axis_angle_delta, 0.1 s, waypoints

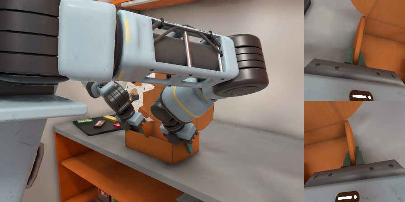R 584 -71 33, 58 3 -82, 6 -100 1, 9. L 564 153 31, 57 3 -82, 6 -100 0, 9. Base. Camera -49 -559 361, 67 71 -20, 73 -69 -1

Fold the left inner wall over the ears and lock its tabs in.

right position: -0.1 0.1 -0.1; rotation: 0.88 -0.42 0.21 0.7; gripper: 0.1
left position: 0.0 -0.1 0.0; rotation: 0.45 0.63 0.63 0.4; gripper: 0.0
base: 0.2 0.0 0.0
